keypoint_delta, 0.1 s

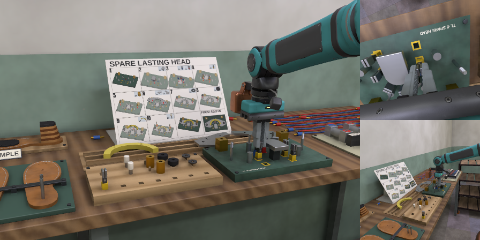R 229 330 928, 0 100 0, -93 0 -36, 10. Base. Camera 379, 0 28 96, 100 -2 0

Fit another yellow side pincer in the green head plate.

R500505499491501497509501504 B500500500
